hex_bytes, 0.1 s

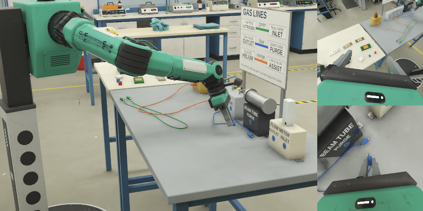R 259 544 1475, 36 93 -10, -30 2 -95, 12. L -426 238 2405, 78 59 -20, -38 20 -90, 110. Base. Camera 602, -1 30 95, 100 3 0

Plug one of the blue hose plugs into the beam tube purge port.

7E47E67F2853806739FFC800800800800800800000800800800
